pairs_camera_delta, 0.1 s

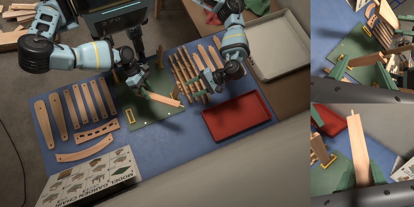R -25 -43 926, 51 73 47, -38 67 -63, 35. L 173 -68 978, -79 36 50, -56 -76 -33, 60. Base. Camera 1112, 3 -28 -96

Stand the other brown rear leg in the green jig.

R: position x=+0 y=+0 z=+0 grip=-34 | L: position x=-1 y=+8 z=-18 rotation rx=+13.3 ry=-3.0 rz=-8.8 | base forward=+0 left=+0 turn_left=+0.0
